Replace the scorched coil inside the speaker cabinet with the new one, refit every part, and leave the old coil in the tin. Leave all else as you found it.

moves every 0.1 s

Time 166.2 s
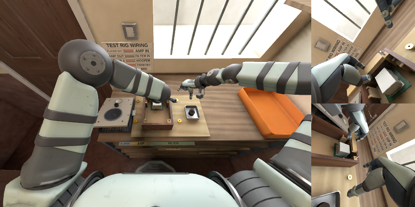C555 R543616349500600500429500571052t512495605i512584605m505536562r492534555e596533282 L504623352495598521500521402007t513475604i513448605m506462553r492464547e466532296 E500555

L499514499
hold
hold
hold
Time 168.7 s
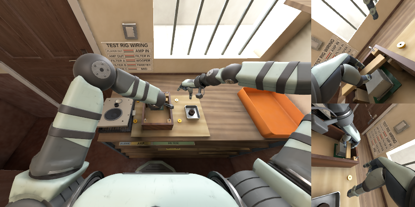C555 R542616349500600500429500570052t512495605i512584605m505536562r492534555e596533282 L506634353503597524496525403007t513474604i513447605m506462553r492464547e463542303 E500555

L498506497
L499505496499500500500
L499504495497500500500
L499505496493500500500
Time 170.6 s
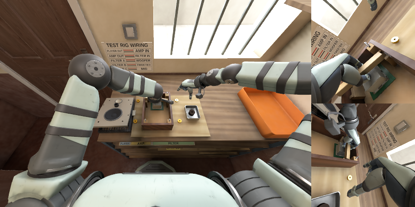C555 R542616349500600500429500570052t512495605i512584605m505536562r492534555e596533282 L506637353503600504496504400004t513473603i513449604m506462553r492464547e459542304 E500555

L499496499500500500500t500508500i499492500m500501502r500501502
L498493499499499505500t500513501i499489501m500501504r500501505
L496491499498498511500t500510501m500501507r500500506
L496490499499498513500i500495501r500501505
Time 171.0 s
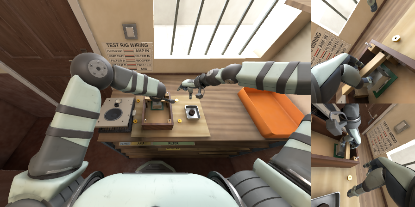C555 R542616349500600500429500570052t512495605i512584605m505536562r492534555e596533282 L505635353495600502497502400019t512483604i512439605m506464557r492465551e463541302 E500555

L497491499499498512500m500500505r500501504
L497493500499498509500i500499500
L497495500499499506500
L497497499500499503500
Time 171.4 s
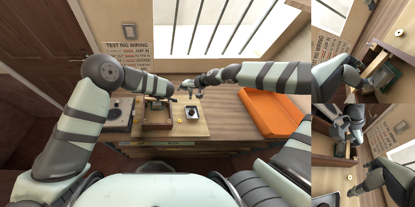C555 R542616349500600500429500570052t512495605i512584605m505536562r492534555e596533282 L503632353481598500499500400022t512485604i513437605m506464562r492466555e469540300 E500555

hold
L499500499500500500500
L500500499
hold
Lt500498500i500502500
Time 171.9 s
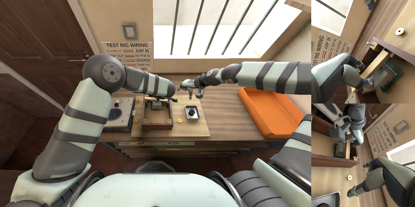C555 R542616349500600500429500570052t512495605i512584605m505536562r492534555e596533282 L503632353480598500500500400022t512485604i512437605m506464562r492466555e470540300 E500555

L499502499500500499500t500495500i500505500
L499505499t500492500i500508500
L498504500500501499500t500490500i500510500
Lt500498500i500503500
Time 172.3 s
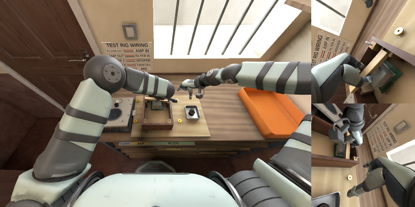C555 R542616349500600500429500570052t512495605i512584605m505536562r492534555e596533282 L503633353481598500499500400011t512478604i512444605m506464562r492466555e470541300 E500555

L499499499t501493499i501508498m500500499r500500499
Lt501487496i502513495m500500497r500500497
Lt502484495i503516494
Li502514495m500500497
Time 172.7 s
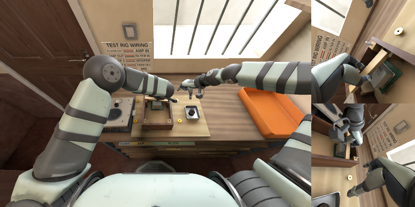C555 R542616349500600500429500570052t512495605i512584605m505536562r492534555e596533282 L503633353482598500499500400007t513475604i513448604m506464559r492466553e469541300 E500555

L499498499t501485495m500500497r500500498
L499496499i502514495r500500498
L498494498502500499500m500500497r500500498
L499493498504500498500
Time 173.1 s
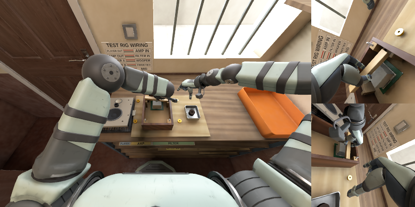C555 R542616349500600500429500570052t512495605i512584605m505536562r492534555e596533282 L503632353482598501499501400006t513475604i513448605m506464556r492466550e469540300 E500555

L500494497507500496500m500500497r500500498
L501495497510500495500
L501495496512501495500
L502496496512501495500m500499499r500499499
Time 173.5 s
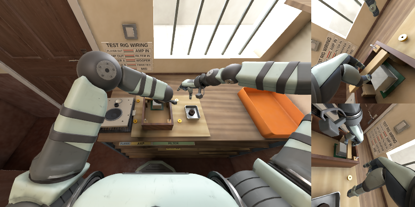C555 R542616349500600500429500570052t512495605i512584605m505536562r492534555e596533282 L504630353488598514499514401006t513475604i513448605m506464553r492466549e468538299 E500555

hold
L500499498502500498500
hold
Lr500499499
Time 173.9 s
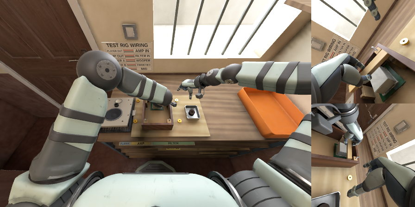C555 R542616349500600500429500570052t512495605i512584605m505536562r492534555e596533282 L505630352492598520499520402007t512475604i513448605m506463553r492465548e468538299 E500555

hold
hold
L498500499
hold
hold
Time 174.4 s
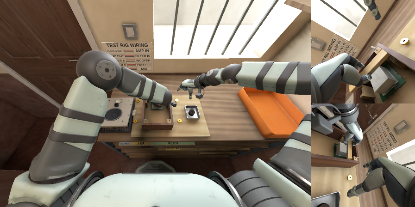C555 R542616349500600500429500570052t512495605i512584605m505536562r492534555e596533282 L504630352492598520499520402007t512475604i513448605m506463553r492464547e468538299 E500555

hold
L498504499503499498500
L497508499504498496500
L497509498503499495500
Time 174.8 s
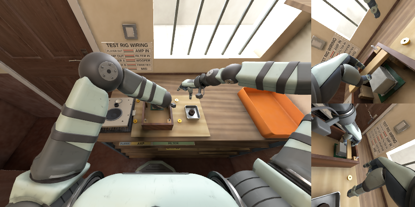C555 R542616349500600500429500570052t512495605i512584605m505536562r492534555e596533282 L504632352494597523501523403007t512475604i513448605m506463553r492464547e469540300 E500555

L497507499501501495500
L497506499
L498506499500500498500
L499504498
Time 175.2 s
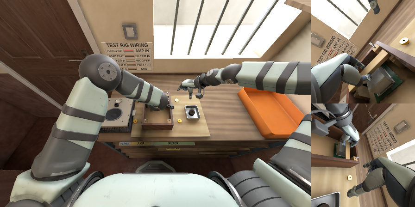C555 R542616349500600500429500570052t512495605i512584605m505536562r492534555e596533282 L504635352499597524502524403007t512475604i513448605m506463553r492464547e467541301 E500555

L499502497500500500500
L499501496
L499501496498500500500
L499501498494500500500e491502504
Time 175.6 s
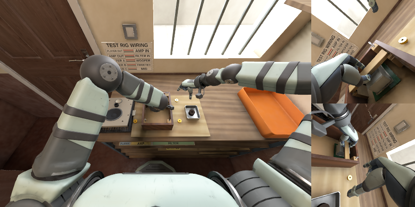C555 R542616349500600500429500570052t512495605i512584605m505536562r492534555e596533282 L504636352499597523502523403007t513474604i513447605m506463553r492464547e467542301 E500555

L499501500490500500500
L499502501488500500500
L499503501488500499500
L499502501492500500500
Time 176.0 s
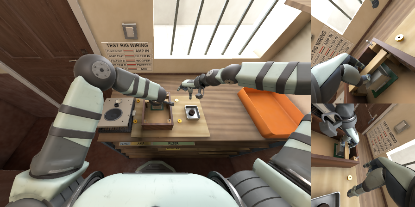C555 R542616349500600500429500570052t512495605i512584605m505536562r492534555e596533282 L504637352499600507502507400006t512474603i513447605m506463553r492464547e462542303 E500555

L499501501496500500500
L499501500
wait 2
Lt501493498i501508498
L499500499t500499500i500500501
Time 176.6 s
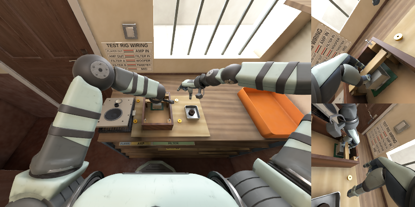C555 R542616349500600500429500570052t512495605i512584605m505536562r492534555e596533282 L504637352499600503501503400008t512475604i513446605m506463553r492464547e462543303 E500555

L499499499t500501500i500499500
hold
L499498499t500501500i500500499
L499495499t500501500i500499500
L499483499t500505500i500495500
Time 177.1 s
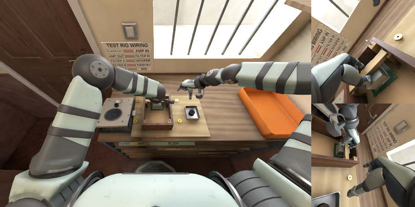C555 R542616349500600500429500570052t512495605i512584605m505536562r492534555e596533282 L504637352499600503502503400010t512477604i513445605m506463553r492464547e461542303 E500555

R497499498499501500500 L497469499t500509500i500491500m500501504r500501504
R484499495498505502500e494502507 L489459497t500512500i500488500m500500505r500502505
R468500492496510503500e486500512 L478458494499500499500t500512500i500488500m500500505r500502506
R453501489494515504500e475497517 L461473491497499496500t500512500i500488500m499500505r500501505
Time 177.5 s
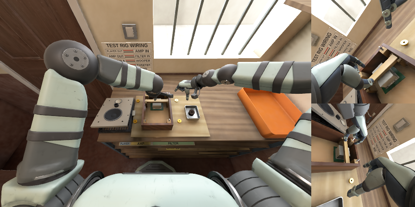C555 R536616347497600497434500575052t512495605i512584605m505536562r492534555e593533284 L499622351499600503502503400028t512488604i513432605m506463557r492466552e454531298 E500555

R444501488492518504500 L447489489495499493500t500512500i500489500m499500505
R440501488492518505500 L441499487494499493500t501512500i500489500
R443501487492518505500 L442500487495499493500t501510500i500492500
R457501488494515505500 L444500486495499494500i500495500
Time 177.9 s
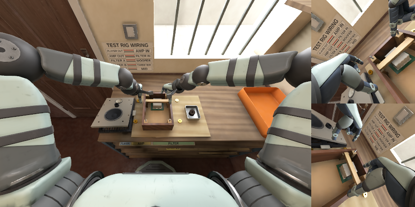C555 R513617342489599487456507590052t512495605i512584605m505536562r492534555e578529292 L478619347509599496503496400049t513503604i512418605m505463562r492466555e429528293 E500555

R469500491496511504500 L444500485495499494500e437510476
R475500492496509503500 L445500486495499494500e440514472
R475500493496508502500 L444500487496499494500e445516468
R474501494496508502500 L443500487495499495500e449519464
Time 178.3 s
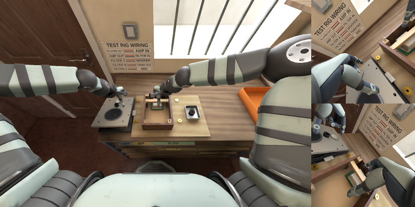C555 R500618339483597483470511595052t512495605i512584605m505536562r492534555e567529295 L453619341519598490504489401053t513505604i512416605m505463562r492466555e402532281 E500555

R474501494497508503500 L444500486495499494500e456522463
R476500493497509503500 L444500486495499494500e461523462
R476499493497509503500 L444500486495499494500
R476500493496509503500 L446500486495499494500
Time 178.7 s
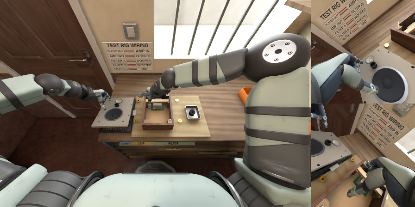C555 R489618337477595481481515597052t512495605i512584605m505536562r492534555e558530297 L430619336527595483504481402053t513505604i512416605m505463562r492466555e385542264 E500555

R477501494496509502500 L449502487495499493500
R477501494496509503500 L458512489496499495500
R478501494496509503500 L469522491
R480502494496509503500 L484527495
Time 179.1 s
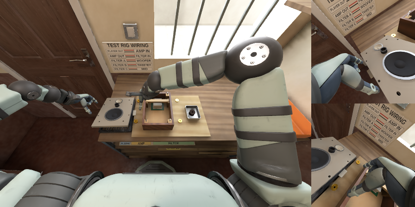C555 R478619335470593479494520598052t512495605i512584605m505536562r492534555e549531298 L411624332534591479503476403053t513505604i512416605m505463562r492466555e379552255 E500555

R482505494497507502500 L496526497
R485508495498505501500 L501516498
R488510496499503501500 L501505499
R489511496499502501500
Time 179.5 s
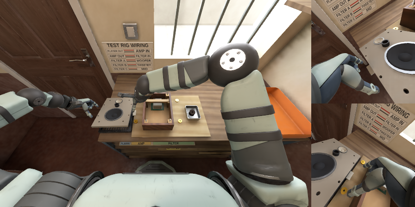C555 R471622333467592478502524597052t512495605i512584605m505536562r492534555e541534299 L410632332534592479503476403053t513505604i512416605m505463562r492466555e378554256 E500555

R491512496
R495513497500501500500
R499514499
R501513499
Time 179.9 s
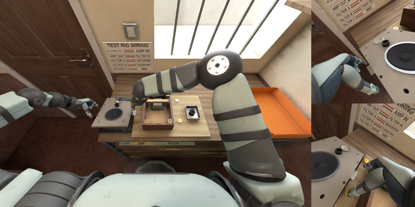C555 R468628332466592478503524597052t512495605i512584605m505536562r492534555e537538300 L410631332534592479503476403053t513505604i512416605m505463562r492466555e378554256 E500555

R501512499
R501508499
hold
hold
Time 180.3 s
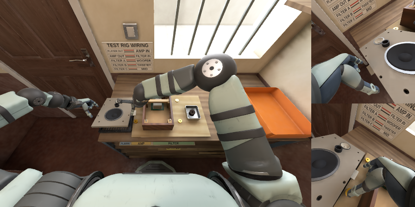C555 R468631332466592478503524597052t512495605i512584605m505536562r492534555e536540301 L410631332534592479503476403053t513505604i512416605m505463562r492466555e378554256 E500555

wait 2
R502499499
R503499499 L503499499
R503499499
hold
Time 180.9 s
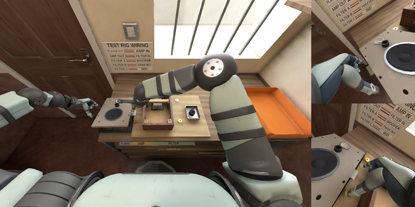C555 R468631332466592478503524597052t512495605i512584605m505536562r492534555e537540301 L410631332534592479503476403053t513505604i512416605m505463562r492466555e378554256 E500555

hold
hold
R498511498501499500500 L501507499500499500500
R496523498502498501500 L501516500501498500500
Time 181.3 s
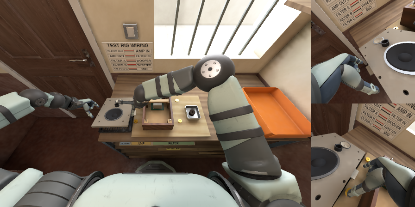C555 R468635332467592478502524597052t512495605i512584605m505536562r492534555e536541302 L410634332534592479504476403053t513505604i512416605m505463562r492466555e378554257 E500555

R496525498 L502520500
R497520500e494518505 L504518500
R495512499500500500500e493514503 L506511499
R494506498 L509506499
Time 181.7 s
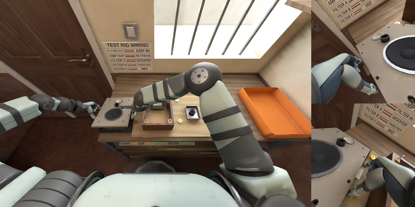C555 R465642332466592479501523597052t512495605i512584605m505536562r492534555e533548303 L412640333535592480505477403053t513505604i512416605m505463562r492466555e379556259 E500555

R493501498 L510501499
R492500498 L510499499
R492499499 L509498499
R492498499t503501500 L509498499t503499501
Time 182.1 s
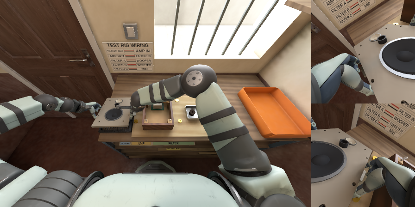C555 R463643332467592479502523597053t507495604i510584605m505536562r492534555e531549303 L415641333534592480505477403053t508505604i510416605m505463562r492466555e380556261 E500555

R493496498t505508502i502493502m500500499r500500499 L508496499t505499501
R494494497t506515503i503486503m500500497r500500497 L507494499t508499502i504501501
R495490497t506518503i503483503 L507490499t510499501
R495485497i503485502m500500497 L507485499t512500501i506502501
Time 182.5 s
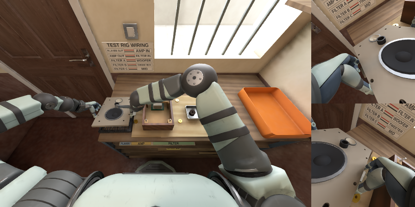C555 R463641332467592479502523597036t505507606i510575607m505536559r492534553e531548302 L415639333534592480506476403053t507504604i509414604m505463562r492466555e380555260 E500555

R494475497m500500497r500500498 L507476498502500500500t512500501
R494467496503499502500r500500498 L507467498504501500500t512500501i507503502e497498488
R494459496510499502500 L508459499510501499500t513500501i507503502e491510476
R497457496516499502500t508504500m500500497r500500498 L511457498516501499500t514500501i508504502e487528468
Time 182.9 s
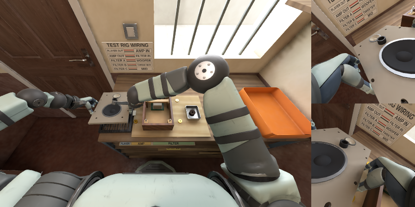C555 R463628332467594488502514599031t504511606i510572607m505536556r492534551e532541299 L415626333534593488507485401054t508506604i510415605m505463562r492466555e377556253 E500555

R507461496517499502500 L523461498518502500500t510498501i505504502e490532476
R521470497515499502500 L536470499515502500500t506491502i503509502m500500499r500500499e496517492
R535481498509499502500t508500500i503495500m500501498r500501498 L550482501509501500500t504484503i502516503m500500497r500500497e504487513
R546491499t508495501i503499500 L559491502504501500500t505481503i503519503e512462529
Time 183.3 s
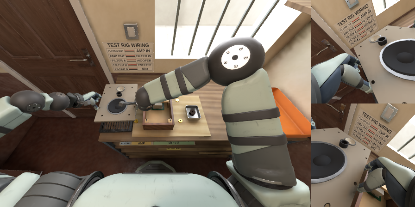C554 R477619334468594504502497600030t505511605i510571607m505537553r492535548e540530296 L429616334533594505507503400043t507498606i509421606m505463560r492466553e376563250 E500555

R551496499t507492501i502503500 L564495502502502500500m500500497
R550496499500500502500t507492501i502506500r500501499 L563496500m500500497r500500498
R549496498t508492500i502507499m500500502r500501501 L562496499501503499500t505495500r500500498
R548496497m500500503r500500502e553501495 L562496499t505496500m500500497r500500498
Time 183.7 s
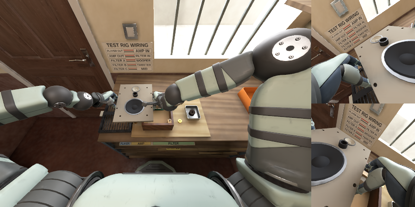C555 R500619333467594504503497600039t504505605i510574607m505537554r492536548e560527295 L452616334533594505506503400030t508488607i510427607m505463557r492466551e385544266 E500555

R550496498t509500500i503500500e557504491 L563496499r500500498
R551497499501500501500t508501501m500500501r499500500e557507486 L563496500t505499500i503507500m500500498r500500498
R547497499t508498501i503502501m500500499r500500499 L559497500501502499500t505503500i503503500m500500498r500499498
R539497499t508496500i503504500 L552498499t505506500i503499500
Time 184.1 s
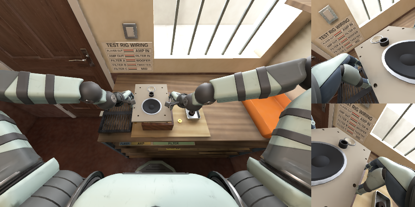C555 R521619333467594504504497600039t504505605i510575607m505537555r491535549e583529288 L473616334533594504505503400030t508489606i510428607m505463554r492466548e405532283 E500555

R524504498t508495500i503505499m500500501r500500501 L537504498t505508500i503496500m500499498
R510510498t508497501i503501500 L522510498t505509500i503495500m500499500r500499500
R499508498t507503501i503497500 L511508499501502498500t505509500i502495500m500500502
Rm500500499r500500499 L506502499t506508500i503495500m500501503r500500502
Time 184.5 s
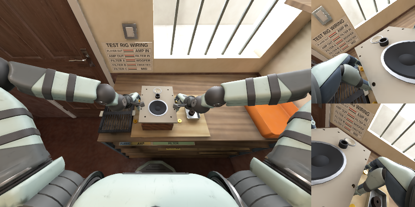C555 R528623333467594504504497600040t506503605i510574607m505537556r491535550e593534286 L480621334533594504504503400041t506496606i510423607m505463554r492465548e415532290 E500555

Rt507509501i503493500 Lm500501503
Rt506510501i503491500m500500498 Lt507500500i503502500m500500503r500500502
Rt506504501i503497500r500501499 L506496499t507493501i503509501m500500501
R492496499501499500500t505498500i502503499m500501499r500501499 L506499501501501498500t507488501i503513501m500500498r500500499
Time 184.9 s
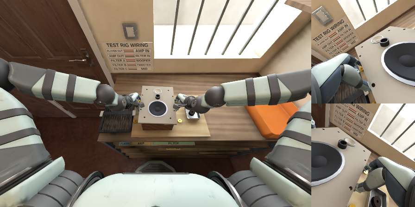C555 R528623333467594504504497600031t508509606i510568608m505537554r491536548e593534286 L480621334533594504504503400038t505495605i510425607m505463557r492465550e414532291 E500555

R490496501502499499500t504494500i502507499 L506501503502501497500t508492501i503508501r500500498
R489496502502499498500t504493500i502508499 L506503503502501496500t508498501i503503501m500500498
R489496501502499498500t505492500i502508499m500499501r500499501 L506502502502502496500t507504500i503498500m500499498r500499498
R489496499t506494500m500499502r500499502 L507499500t507507500i503497500
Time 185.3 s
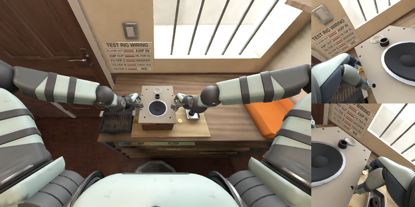C555 R528623334472596506505495600038t506504605i510573607m506537554r491536548e589532288 L480623336537593506504505400035t505492605i510425607m505463554r492464548e413536291 E500555

Rt507500501i503501500 Lt507508500i503497500m501500500r499500500
R492496498t506507501i503495500r501500500 L509496498501501498500t508508500i503496500m500501502r500501502
Rt506510501i503492500m500500499r500500499 Lt508508500m500501503r500501503
Ri503492500m500501498r500501498 Li503497500m500500503
